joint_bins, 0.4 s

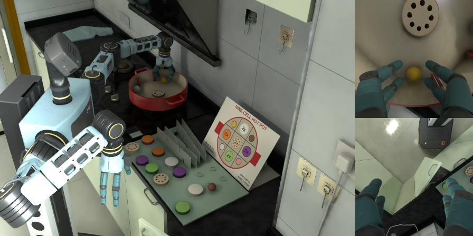R joints 146 74 -109 121 -58 112 141, 329 -291 339, 0 0 -100, 0 100 0, 112, tips 19 -66 131, 19 66 131, -19 66 131, -19 -66 131. L joints 86 98 -89 57 89 -89 -39, 256 740 120, -5 2 -100, -100 -4 5, 40, tips 19 28 131, 19 -28 131, -19 -28 131, -19 28 131. Torso joints 686. Base. Camera 665 -1137 1213, -14 80 -58, 98 17 0

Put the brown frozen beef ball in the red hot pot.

128 128 128 128 128 128 128 255 128 128 128 128 128 128 128 128 128 128 128 128 129 128 130 129 126 126 128 91 128 128 128 128 128 128 128 128 128 128 128 128 128 128 128 128
